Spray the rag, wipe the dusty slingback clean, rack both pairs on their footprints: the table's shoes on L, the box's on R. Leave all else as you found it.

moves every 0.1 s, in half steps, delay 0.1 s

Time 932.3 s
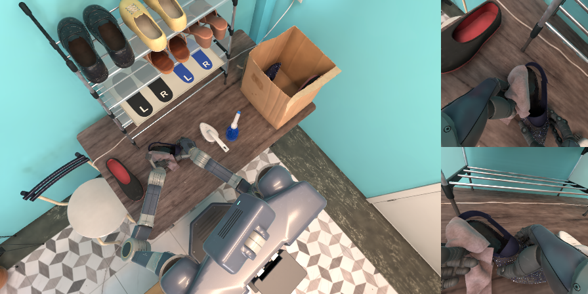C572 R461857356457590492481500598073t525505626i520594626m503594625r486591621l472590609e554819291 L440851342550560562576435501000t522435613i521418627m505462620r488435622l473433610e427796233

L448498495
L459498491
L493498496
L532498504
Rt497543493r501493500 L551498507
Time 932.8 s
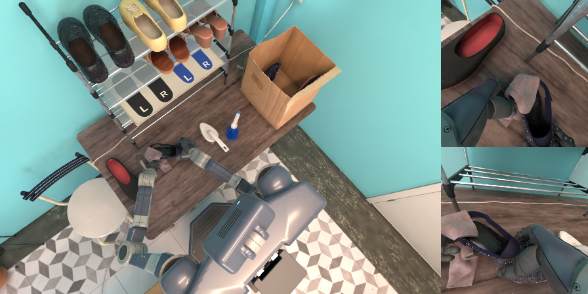C572 R461857355457590492480500598073t523505626i520593626m503594625r486591621l472591609e555819291 L438851341550560562576435501000t522435613i521417627m505462620r488435622l473433610e426795231

L546498507e507502515
L511500501
L475498496
R500498496500498500500 L452498492
Rt498543493 L455498491
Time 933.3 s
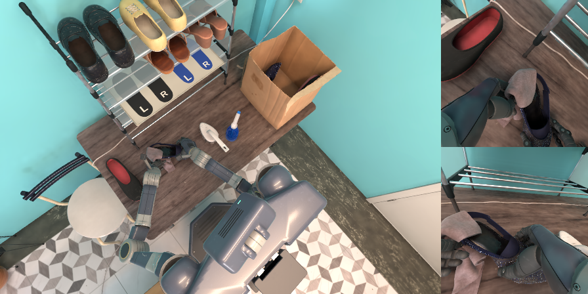C572 R461857355457590491480500598073t523505626i520593626m503593625r486591621l472591609e555818291 L435851341550560562576435501000t522435613i521417627m505462620r488435622l473433610e426795231

R501498498 L493498496
L535498503e503500511
L551500507e507502517
L545498506
L511500501
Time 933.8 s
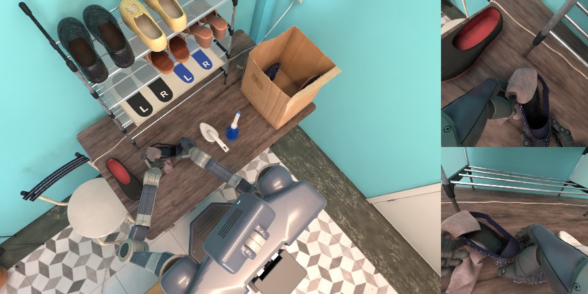C572 R461857356457590491480500598073t524505626i520593626m503593625r486591621l472591609e555818291 L442851342550560562576435501000t522435613i521417627m505462620r488435622l473433610e427796233

L473498495
L452498492
L453498490
L472498494
hold
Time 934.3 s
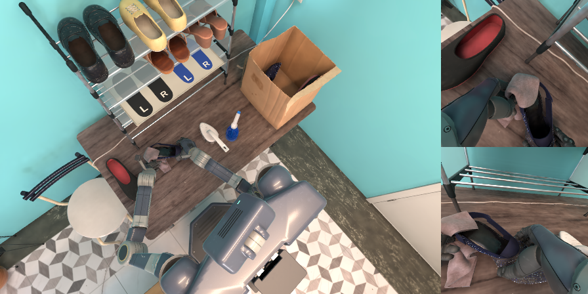C572 R460857355457590491480500598073t525505626i520593626m503593625r486591621l472591609e555818291 L432851340550560562576435501000t522435613i521417627m505462620r488435622l473433610e425795230

hold
hold
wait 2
L504500497
hold
hold
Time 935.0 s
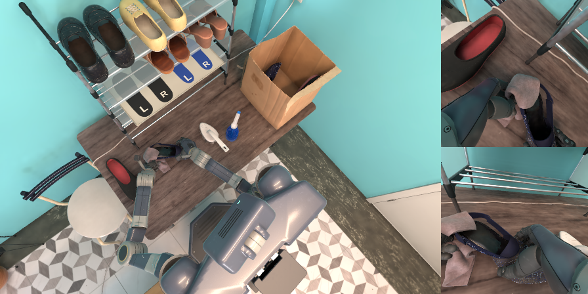C572 R461857355457590491480500598073t525505626i520593626m503593625r486591621l472591609e555818291 L433851340550560562576435501000t522435613i521417627m505462620r488435622l473433610e425795230

hold
R509492496500484500500 L504490468507512513500e494504460
R515488493500466500500 L511484438516522525500e498512419
R517490489499456502500t498543493m501487499 L520486426519526531500e512518404
R516492488499452502500 L528494429519530536500e523518408
R513496489502448501500 L535502435517534539500e525514416
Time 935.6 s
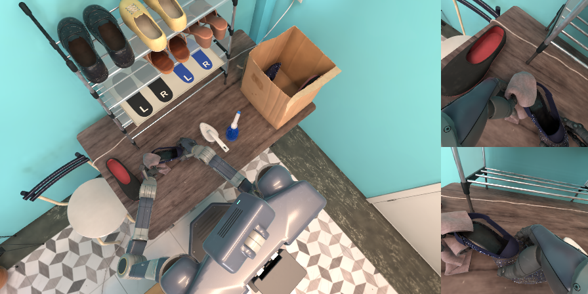C572 R464856353461590480455501589073t525505626i520593626m503593625r486591621l472591609e555819290 L435849327548563561586453481000t523434613i520417627m505462620r488435622l473433610e428798211

R513498489502446501500 L541506442515534543500e527508426
R512500486499448502500 L543510451511532542500
R509498487499450502500 L547512460507532541500
R509502487502454501500 L550518471503530536500
R508506486501460503500 L549522481500524530500
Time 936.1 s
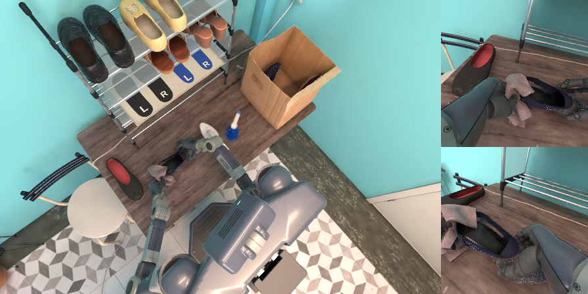C572 R467856350476590464416499555073t525505626i519593626m502593625r486590621l472591609e550818295 L448853313537576553586494449000t523433612i519417627m505464619r488435622l473433610e436801195

R503506486499474502500 L547514489499514518500
L541506495
L516502504
L490500515501504498500
Rt501543493r501493501 L481500526r500501500l500501500
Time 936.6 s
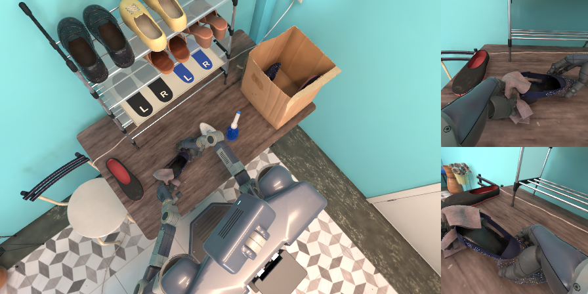C572 R468856350478590462412498547073t523505626i518593626m501593625r486591621l472591609e549818297 L452855310533579551583501445000t523433612i517417627m505464619r488435622l473433610e439803194

L485500528
L504498509
Rt495542494i503473499r502494500 L524498490e496496495
L535498485e504500493
L537498491
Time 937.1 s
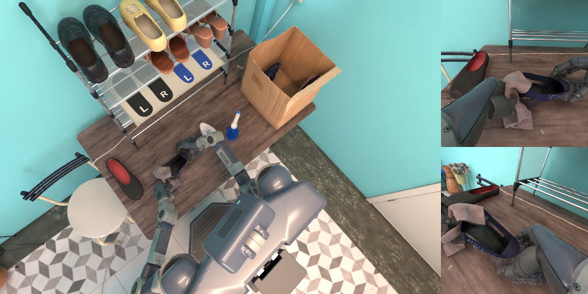C572 R468857349479590462411499546073t523505626i518593626m502593625r486590622l472591609e549818297 L451855311533579551583501444000t523433612i518417627m505464619r488436622l473434610e439802194

L514500503
Rt503545493i502475499r501494500 L488500514
L479500525
L485498528
L503498511
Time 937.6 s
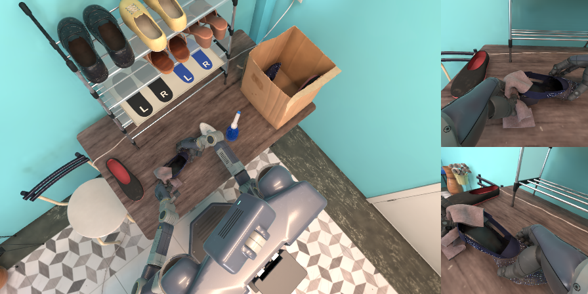C572 R468856350478590462412498547072t526506626i518593625m501593625r486590621l472591609e549818297 L449855313533579551583501445000t523433612i517417627m505464619r488436622l473434610e438802196

Rt496542493i502473499m503487499r501494500 L522498489
L535498485
L537498491
L514498503
Rt503544493i502475499m502488499 L491498513
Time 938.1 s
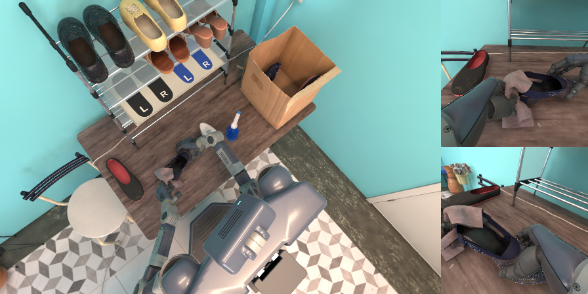C572 R468856349479590462411498546073t521504626i518592625m502593625r486591621l472591609e549818297 L453855310533579551583501445000t523433612i517417627m505464619r488436622l473434610e440803194

L489500512
hold
hold
hold
hold
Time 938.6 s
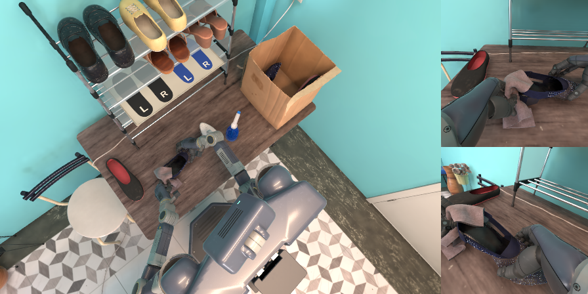C572 R468856349479590462411498546073t525505626i518593625m502593625r486590621l472591609e549818297 L451855311533579551583501444000t523433612i517417627m505464619r488436622l473434610e439803194

R495496488498510499500 L495486509503492486500
R492492489496526498500 L485474515507478474500
R491494495496536498500 L486476526507468467500
R493498505498544499500 L488484539504464463500i502514499
R492500510500548500500 L494492556502460462500e550544555
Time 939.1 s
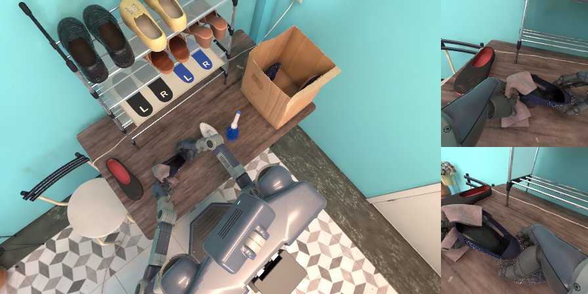C572 R467856350471590467426501567073t521504626i520592625m503593625r486591622l472591609e553818292 L447850317537569562592483464000t523433612i519415627m505464619r488436622l473434610e445807197

R491500509502548501500t504545493r500494500 L499498568500460463500e563548576
R491502504502540501500 L503512565497468469500e557538579
R489504499500532500500t507545493r500494500 L509528559496476475500e516514575
R487504495499524502500 L516530554497484480500t498492494
L533516541500492487500
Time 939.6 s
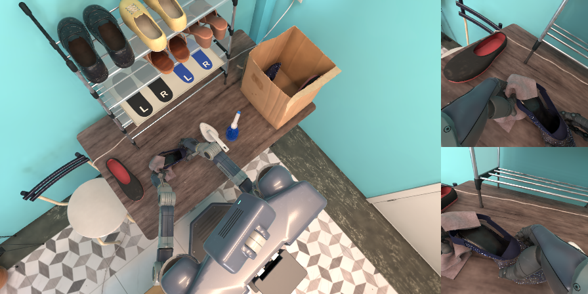C572 R466857354462590479454501589073t522505626i519593625m502593625r486591621l472591609e556818289 L443853333532562571592461493000t522431610i519411626m505464619r488436622l473434610e452814216

R486500488 L552506526
R492500489500498500500t497541493i502472499m502487499r500494500 L550500521
Rt493540494i502471499r500494500 L534500514
L504500502
Rt491540494m503486499 L475500496l500501500e485496494
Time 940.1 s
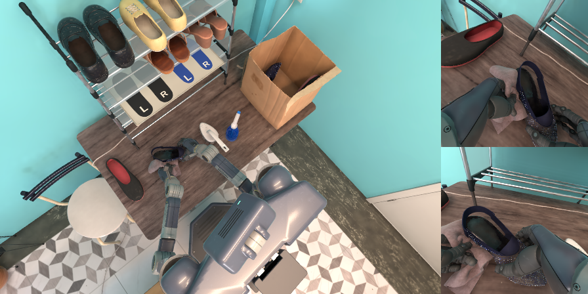C572 R465857353461590480456500590071t531507626i519594625m501593625r485589621l472591609e556819289 L452854337533561572591458494000t522431611i519414626m505464619r488436622l473434610e454814220

Rt489540494r501495500 L462500491m500501500
L465498492t498491493i501515499
Rt487541494 L496496503500500500500
L526498512
R501502494t486541494r501494500 L540498515
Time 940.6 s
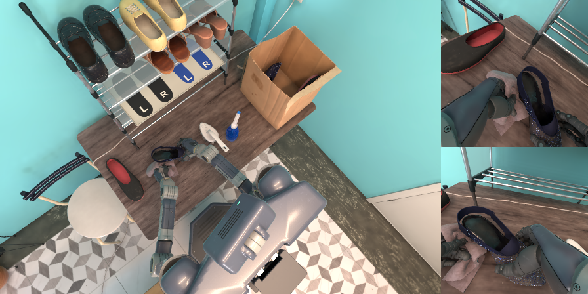C572 R464857353461590480456500590072t530507626i519594625m502593625r485589621l472591609e556819289 L448854336533562571591458494000t522432611i519415626m505464619r488436622l473435610e452814220

L534498514
L504498505
L479498497
Rt487541493i502471499m503486499 L464496494r500501500e481492492
L466496495e482492495
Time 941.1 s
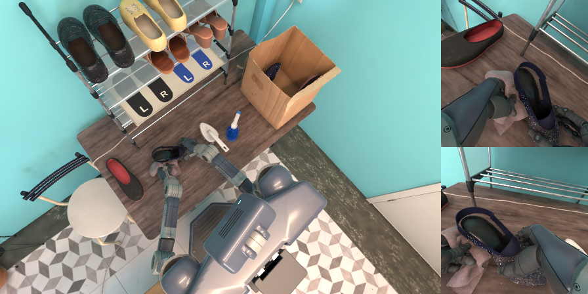C572 R464856354460590481457500590072t528507626i519594625m502594625r486590621l472591609e556819289 L449854336534561571590458494000t521432611i519416626m505464619r488437622l473435610e452814220

L494496503e493496505
L523498512i502515499
Rt486541493r502494500 L541496518
L537496516
L505496507
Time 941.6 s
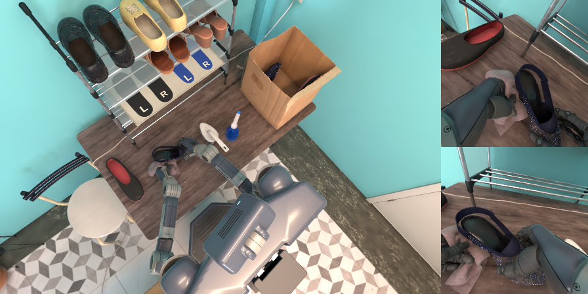C572 R465856354460590481457500590072t526507626i519595625m502594625r486591621l472591609e556818289 L450854337533562571591458495000t521431611i518415626m505464619r488438622l473435610e452814222

L478498499
Rt487541493 L464496494
L460496494e482494490
L460496494i502516499e479492493
R500508487499488497500 L466492486502504501500l500501500
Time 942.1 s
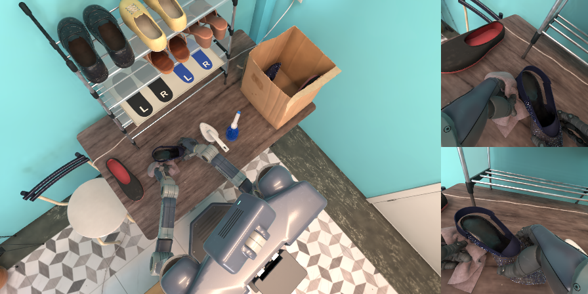C572 R464856354459589481457500590073t526507626i519595625m502594625r486591621l472591609e556819289 L445854336534561571590458493000t521432611i518416626m505464619r488438622l473435610e450813219

R500506487499474497500t485541493i502470499 L478480465505514503500
R498502487499462497500 L490468447511526504500e506498430
R493498487500454500500 L499472440512532507500e481482421
R491496488500450500500 L502484437511536508500
R489500487501446498500t490542493i502471499r501494500 L507494438511540508500
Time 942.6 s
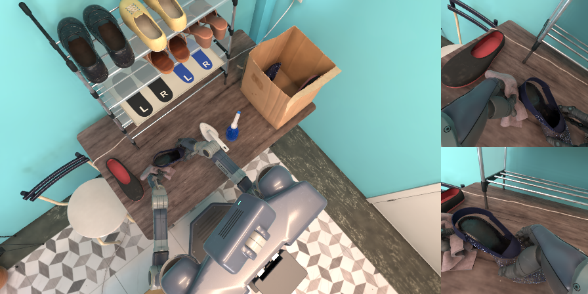C572 R463855352468589469432500573073t521506626i520594625m503594625r486592622l472591609e552818293 L441849321546559566588464470000t522432611i518416626m505465619r488438622l473436610e447809201

R491500488500450500500 L507498445508538507500t498490493
R495498493502472501500t498543493i501474499 L504498468505522503500
R501498498502490501500t503544493 L501498489
Rt505544493i499476499r499492500
R502498501500500500500t506544493m500486499
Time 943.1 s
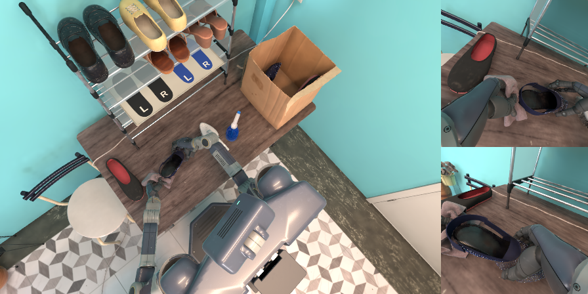C572 R462856350476590463417500556074t515504626i522592625m504594625r488594621l472591609e548818298 L443849314555558560583469454000t523432612i519416626m505465619r488438622l473436610e437800193

hold
Rt505544493i499475499r499492500
hold
Rt504544493
hold
